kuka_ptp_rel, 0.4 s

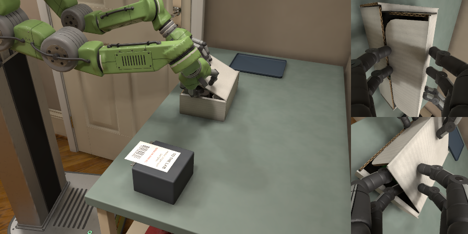R joints 4 -4 66 37 81 -107 -7, 586 -47 109, 18 72 -67, 71 38 60, 24, tips 18 -21 145, 18 19 145, -18 21 145, -18 -16 146. L joints -14 -34 66 77 21 -76 -157, 570 81 109, 69 -16 -71, 69 -15 70, 56, tips 19 36 147, 18 -36 146, -18 -36 147, -18 37 147. Torso joints 747. Base. Camera 621 -980 597, -11 83 -55, 99 13 0

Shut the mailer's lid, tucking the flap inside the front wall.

R: PTP_REL {A1 5.43, A2 -4.58, A3 4.08, A4 1.27, A5 4.00, A6 -6.35, A7 0.14}
R: GRIP(34.5)
R: SET_thumb({thumb_x 0.0, thumb_y 1.4, thumb_z 0.0})
R: SET_index({index_x 0.0, index_y 1.6, index_z 1.2})
R: SET_middle({middle_x 0.0, middle_y 3.3, middle_z 1.3})
L: PTP_REL {A1 0.04, A2 0.05, A3 -0.03, A4 -0.05, A5 0.03, A6 0.03, A7 -0.05}
L: GRIP(68.9)
L: SET_thumb({thumb_x -0.3, thumb_y 2.0, thumb_z -0.1})
L: SET_index({index_x 0.0, index_y -2.0, index_z -0.1})
L: SET_middle({middle_x 0.0, middle_y -2.1, middle_z 0.1})
